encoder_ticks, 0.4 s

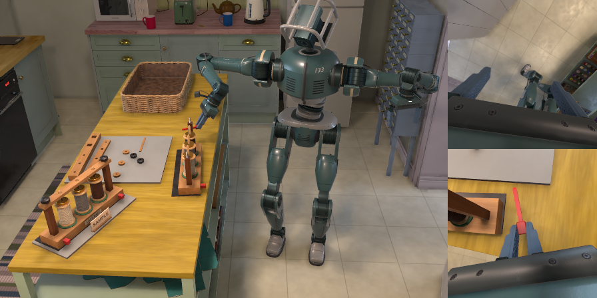R joints 99 103 -107 139 -131 89 94, 314 -468 95, 31 -46 -84, -83 -56 0, 15. L joints 114 97 -87 120 -79 115 -126, 288 441 220, 0 1 -100, 48 -87 -1, 110. Torso joints 410. Base. Camera 2194 269 1179, -81 -27 -52, -30 95 -3
3179,3225,828,3633,559,3055,3114,15,3348,3147,1056,3412,1149,3353,620,110,410,0,0,2048

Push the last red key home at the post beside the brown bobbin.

3174,2895,794,3602,661,3218,3531,8,3348,3146,1057,3411,1150,3354,620,110,409,0,0,2048
